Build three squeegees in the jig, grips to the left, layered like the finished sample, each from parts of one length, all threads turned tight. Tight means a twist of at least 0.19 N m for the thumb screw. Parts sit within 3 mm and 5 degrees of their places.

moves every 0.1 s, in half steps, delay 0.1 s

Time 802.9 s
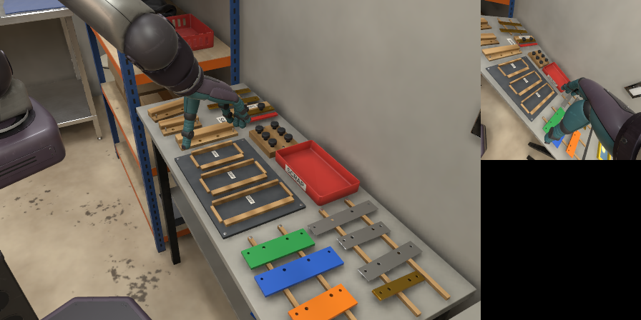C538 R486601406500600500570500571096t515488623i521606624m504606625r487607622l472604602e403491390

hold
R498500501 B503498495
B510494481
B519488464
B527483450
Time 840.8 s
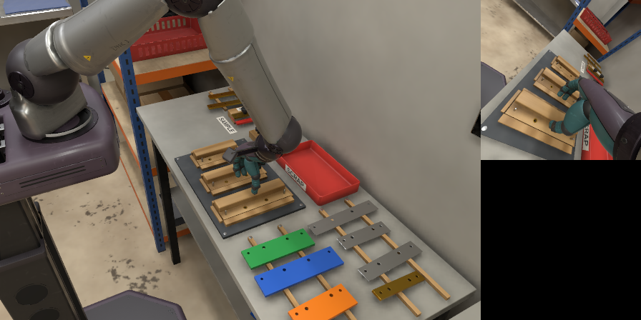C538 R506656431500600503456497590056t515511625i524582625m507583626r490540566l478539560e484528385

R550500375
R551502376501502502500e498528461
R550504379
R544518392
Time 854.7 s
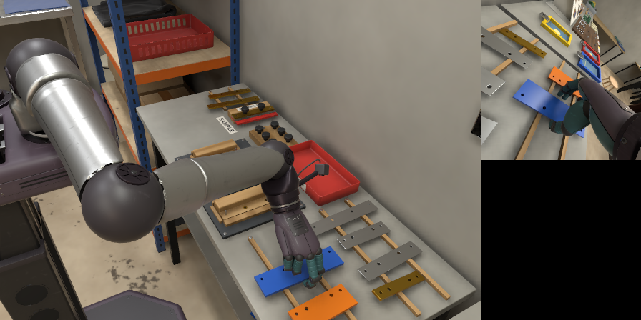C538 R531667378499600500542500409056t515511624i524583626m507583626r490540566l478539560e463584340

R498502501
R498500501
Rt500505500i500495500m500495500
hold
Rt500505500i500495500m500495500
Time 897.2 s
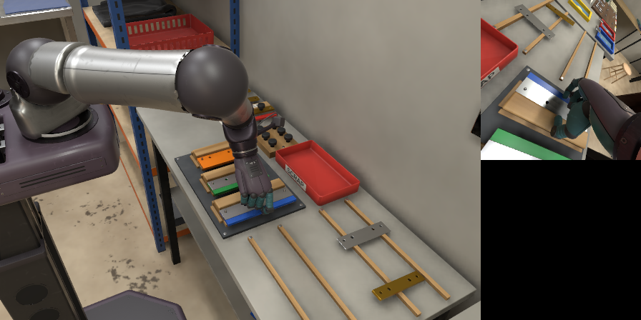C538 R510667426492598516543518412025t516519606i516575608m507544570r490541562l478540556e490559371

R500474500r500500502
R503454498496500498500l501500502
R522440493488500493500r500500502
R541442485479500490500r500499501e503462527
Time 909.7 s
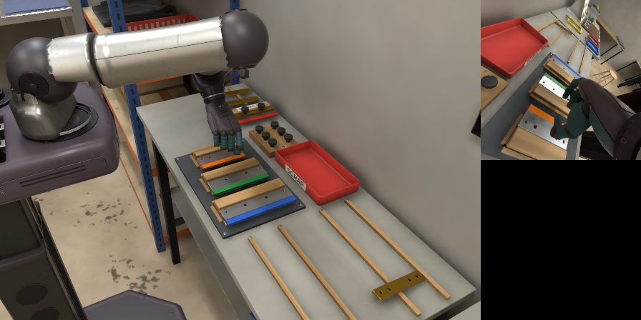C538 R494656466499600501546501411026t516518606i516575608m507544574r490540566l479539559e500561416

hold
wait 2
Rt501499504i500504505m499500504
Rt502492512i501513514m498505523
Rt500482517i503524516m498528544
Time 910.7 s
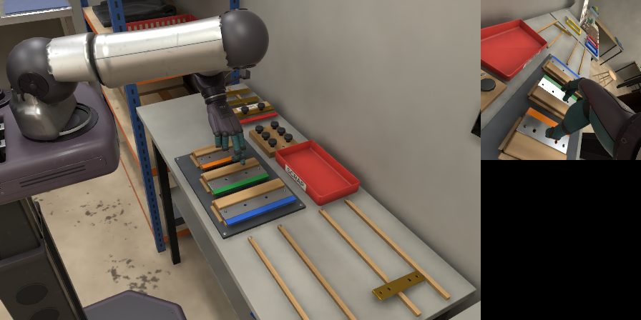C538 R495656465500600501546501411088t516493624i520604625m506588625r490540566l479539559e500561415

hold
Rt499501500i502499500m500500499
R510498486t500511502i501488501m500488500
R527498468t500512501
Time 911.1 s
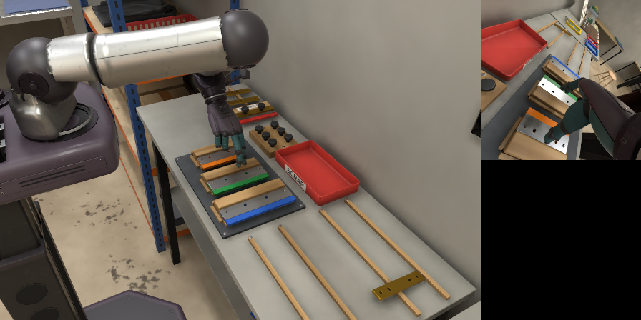C538 R495656465500600501546501411096t515488623i523603625m506605625r490540566l479539559e500561415

R551498443t500514501i500492499m500488500
R569498422498500501500t500511500i500493499m500488500e495482420
R581498409t500511500i500491500m500488500
R584500405498500504500t500511500i500489500m500488500
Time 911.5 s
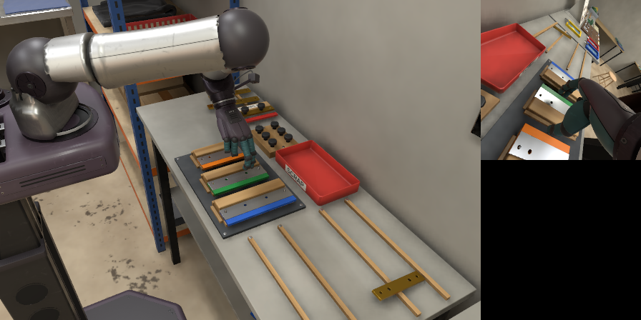C538 R502656457500600500546500411071t515504625i524591626m506589625r490540566l479539559e499558407

R587498403498500504500t500511500i500489500m500488500
R587498403498500504500t500510500i500489500m500489500e481480424
R587498403498500504500t500509500i500493500m500495500e481488427
R587498403498500504500t500503500i500494500m500497500
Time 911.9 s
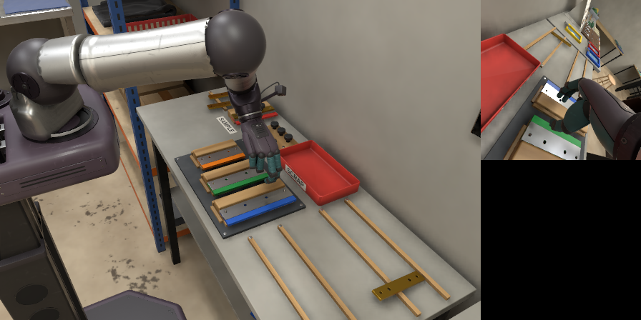C538 R518656440497600499546500411044t515516625i524577626m506574625r490540566l479539559e496554392

R587498403498500504500t500503500
R585498404498500504500t500501499m500498499
R585500404498500504500t500504499i500497499m500497499r500500498l500500499e483500456
R585498404499500503500m500499500r500501500l500499500e484506458
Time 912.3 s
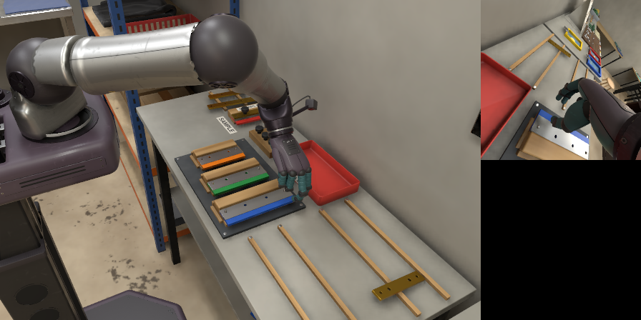C538 R533656423494600498546501411035t515521625i524571626m506571625r490540566l479539559e493552382

R585498404499500503500t500503500m500499500r500500499l500500499e488512463
R585498404498500504500r500500498l500500498e490514470
R586500406498498504500t500499501i500502501m500501501r500500501l500500501e496522479
R586498406498498504500
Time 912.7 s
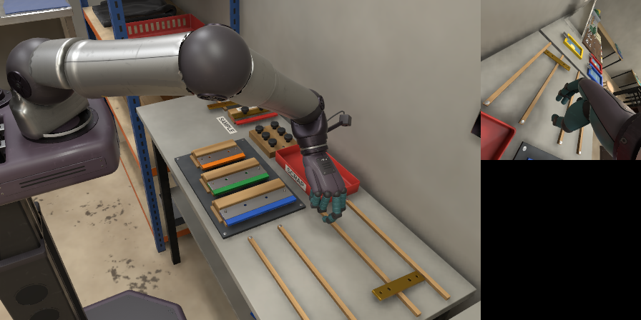C538 R549656406491600497546502411029t515525624i524569625m506569625r490540564l478539558e491554375

R586498406498500504500m500501500r500500502
R584498405498500504500
R585500407
R585502407497500502500
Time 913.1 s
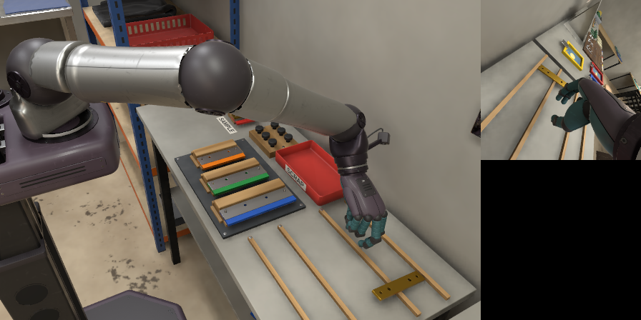C538 R564656389487599496546502411032t515523625i524571626m506570625r490540566l478539560e491559373

R576512415
R566526429498500501500
R546538449
R526542471
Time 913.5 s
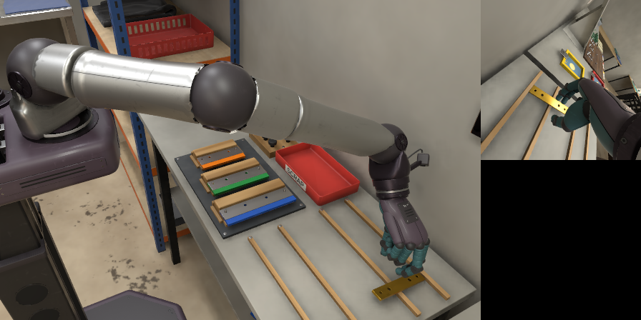C538 R578658373485599495546502411032t515523625i524571626m506570625r490540566l478539560e493568376

R511534488
hold
R498506501
hold
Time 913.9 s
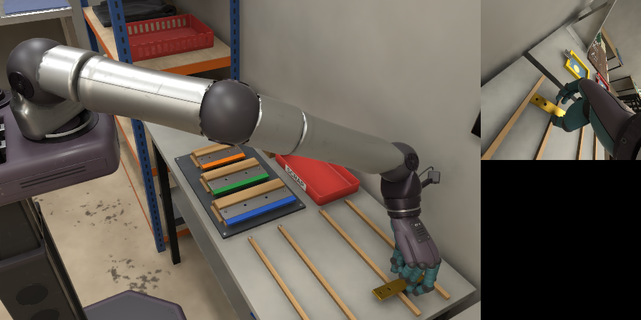C538 R582664369485599495546502411032t515523625i524571626m506570625r490540566l478539560e495576380

hold
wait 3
R495496503
hold
hold
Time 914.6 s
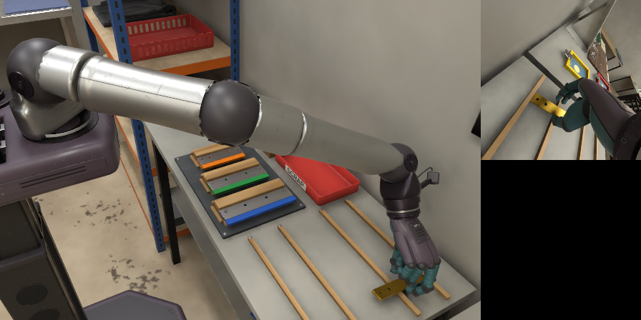C538 R582665369486599495546502411032t515523625i524571626m506570625r490540566l478539560e495575379

hold
R499500503
R509502506502500499500
R517506508
R514504507501498497500
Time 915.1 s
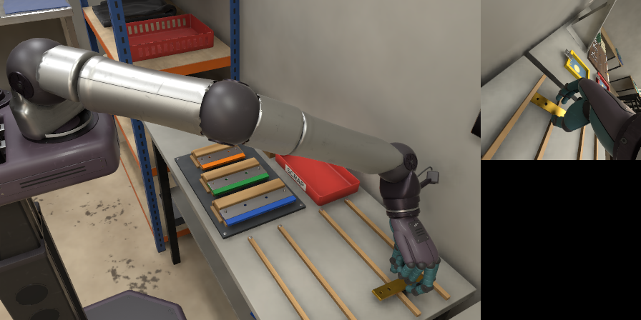C538 R582665370486599495546502411032t515523625i524571626m506570625r490540566l478539560e495576380

R506502506501498497500
hold
hold
R497504499
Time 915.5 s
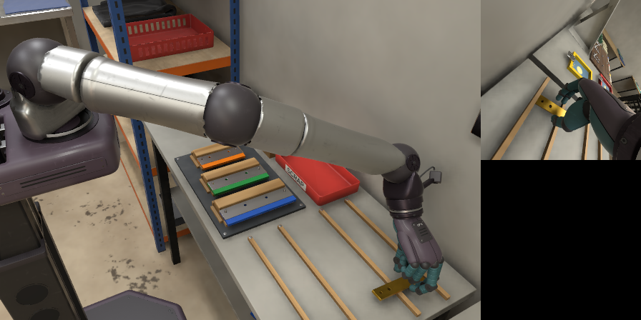C538 R585666371487599496547502412032t515523625i524571626m506570625r490540566l478539560e496578382

R497510499
R496514498
R494514499
R496510501
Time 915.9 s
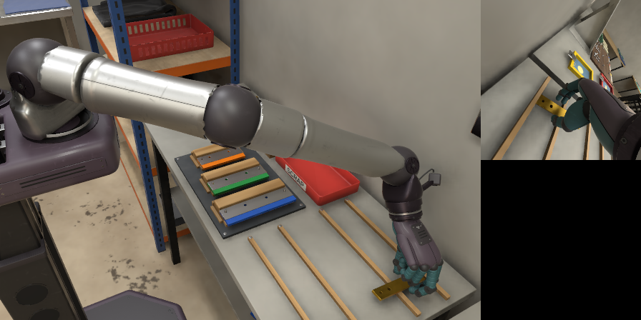C538 R585667370487599496547502412032t515523625i524571626m506570625r490540566l478539560e496579382

R496506501
R497502502
hold
Rt500507500i500494500m500496501
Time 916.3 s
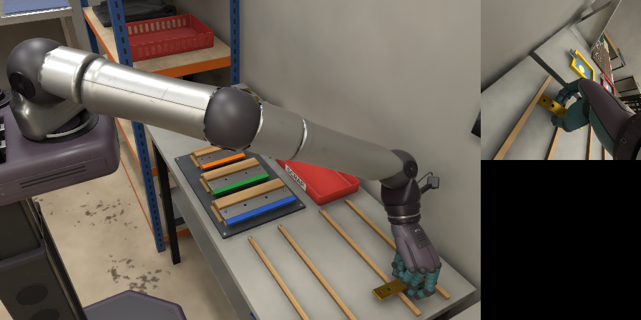C538 R584669370487599496547502412032t515523625i524571626m506570625r490540566l478539560e496580382

hold
Rt500507500i500493500m500495500
R497498499t500506499i500493499m500494499
Rt500500499i500498499m500494499
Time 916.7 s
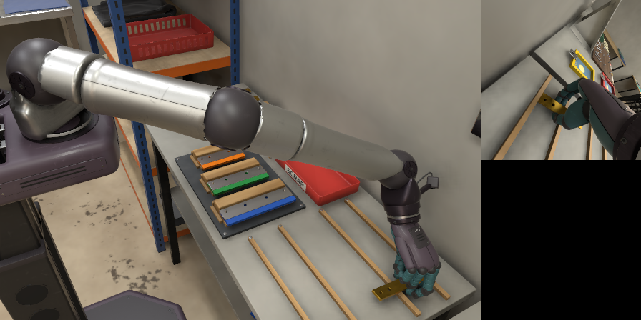C538 R584669370487599496547502412023t515529625i524566626m506567626r490540566l478539560e496580382

Rt500504499i499497499m500499499
Rt501511497i499495499m500498499r500500499l501500499
Rt502517495i499493498m500496498r500500497l501500497
Rt502518495i499492498m500494498
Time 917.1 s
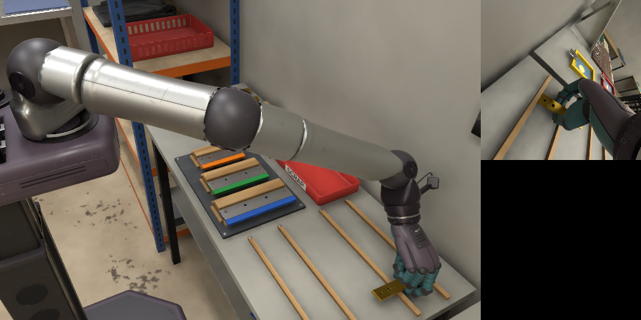C538 R584669370487599496547502412021t515528625i524564626m506565625r490540566l478539560e496580382

Rt502516495i499491497m500493497r500500497
Rt501515496r500500497l501501497
hold
Rr500500497
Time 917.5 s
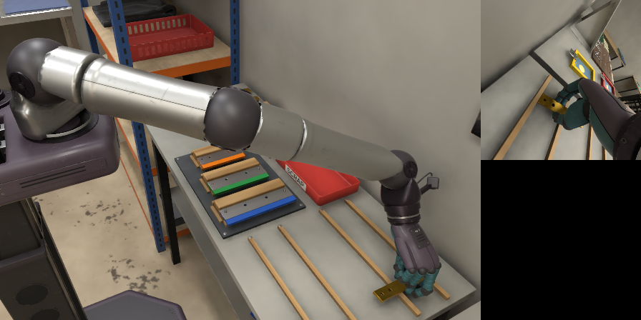C538 R584669370487599496547502412019t515530624i524564626m507565625r490540562l479539556e496580382

Rt502516496r500500497l500500498
hold
Rr500501497l500500498
R495484503
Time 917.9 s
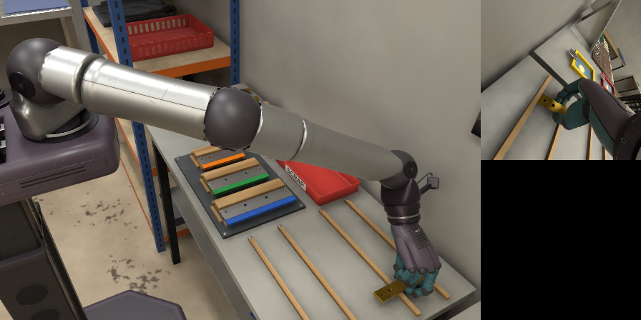C538 R584669370487599496547502412020t515530625i524564625m507565625r490540559l479540553e496580382

R493460507
R478438521t503516495r499501499l500501499
R457428544502500499500
R434440571e479422461
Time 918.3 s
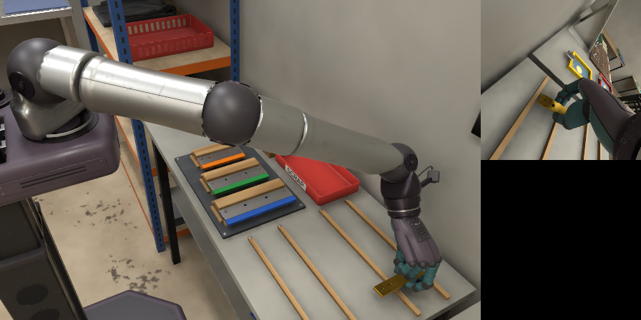C538 R583664371487599496547502412020t515530625i524564625m507565625r490541557l479540552e495575380

R418462587504502499500r500502499l500501499e482436469
R410482597506502498500
R406492602507502500500
R405498603507502500500
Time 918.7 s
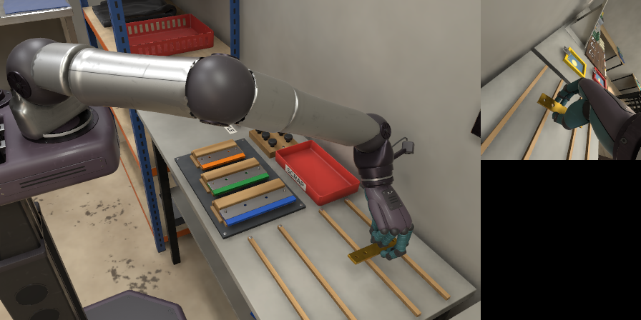C538 R571656385488599498546503411019t515530625i524564625m507565625r490543556l478542551e492562374

R405498603507502500500
R405498603507502500500
R405500603507502500500e503482515
R406500602507502500500e506494517
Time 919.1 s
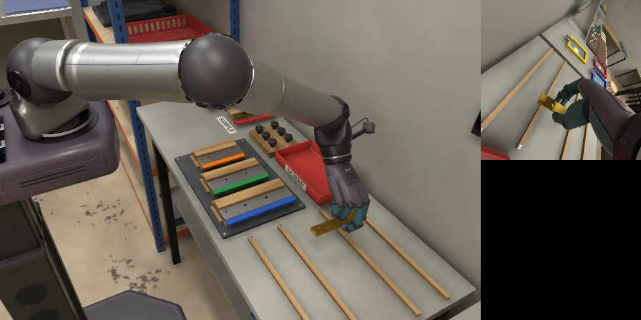C538 R555656403489599502545506411019t515530625i524564625m507565625r490543556l478542551e491555374

R406500602506502498500
R408498600508502497500
R406498602509502499500
R406498602507502500500
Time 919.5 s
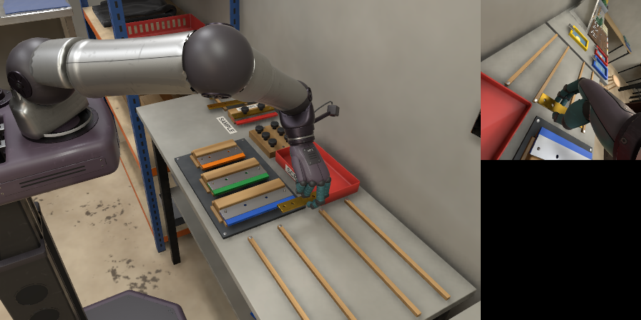C538 R538656422491599506545509411019t515530625i524564625m507565625r490543556l478542551e492554378

R406498602507502500500e518510546
R408500600506502498500e519514552
R407500599506502498500e520518556
R407498599506502498500
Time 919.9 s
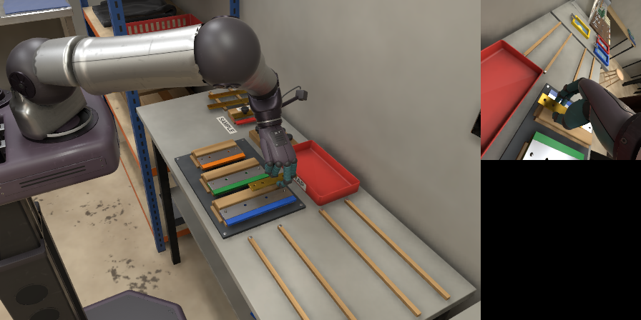C538 R522656440492599510543513411019t515530625i524564625m507565625r490543556l478542551e495554386

R407498599507502500500
R408500600507502500500
R407500599506502498500e515526586
R412502593506502498500e511530583
